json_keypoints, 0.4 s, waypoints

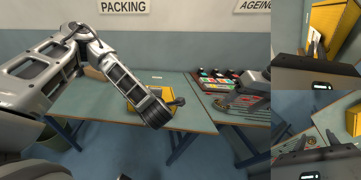R 450 -219 153, 17 4 -99, 0 100 4, 66. L 449 79 95, 84 21 -50, -48 -12 -87, 12. Base. Head 22 38. Camera 120 32 388, 73 29 -62, 37 -93 0
{"right": {"points": [430.4, -224.0, 270.9, 450.5, -261.9, 150.8, 450.1, -175.5, 154.6]}, "left": {"points": [347.6, 53.7, 155.0, 440.9, 76.7, 81.4, 456.3, 80.6, 109.1]}, "base": [0.0, 0.0, 0.000], "head": [0.383, 0.664]}

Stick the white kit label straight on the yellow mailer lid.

{"right": {"points": [429.4, -224.2, 270.6, 449.5, -262.0, 150.5, 449.2, -175.7, 154.3]}, "left": {"points": [347.9, 52.9, 170.8, 433.1, 74.6, 87.5, 451.7, 79.2, 114.3]}, "base": [0.5, 0.1, 0.000]}
